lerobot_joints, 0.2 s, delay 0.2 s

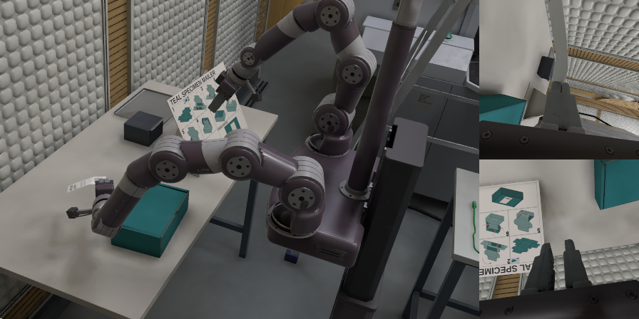R joints 3 -11 32 117 4 14 -7, 433 -202 334, 47 -1 -88, 0 100 -1, 18. L joints 15 69 23 61 -78 -72 -62, 630 132 175, 56 -81 -17, 10 -14 98, 0. Torso joints 856. Base. Camera -70 1187 1125, 23 -80 -55, -93 -34 11
{"right_j1.pos": 3.0, "right_j2.pos": -10.5, "right_j3.pos": 32.1, "right_j4.pos": 116.6, "right_j5.pos": 4.2, "right_j6.pos": 13.9, "right_j7.pos": -6.6, "right_grip.pos": 19, "left_j1.pos": 15.4, "left_j2.pos": 68.5, "left_j3.pos": 23.1, "left_j4.pos": 60.8, "left_j5.pos": -77.7, "left_j6.pos": -72.4, "left_j7.pos": -62.4, "left_grip.pos": 0, "t1.pos": 856.5, "forward.pos": 0.0, "left.pos": 0.0, "turn_left.pos": 0.0}

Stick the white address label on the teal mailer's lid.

{"right_j1.pos": 3.1, "right_j2.pos": -10.3, "right_j3.pos": 32.2, "right_j4.pos": 116.3, "right_j5.pos": 4.6, "right_j6.pos": 13.9, "right_j7.pos": -7.0, "right_grip.pos": 19, "left_j1.pos": 15.3, "left_j2.pos": 68.8, "left_j3.pos": 22.9, "left_j4.pos": 60.5, "left_j5.pos": -77.7, "left_j6.pos": -72.2, "left_j7.pos": -62.2, "left_grip.pos": 0, "t1.pos": 856.5, "forward.pos": -29.9, "left.pos": 9.1, "turn_left.pos": 6.6}
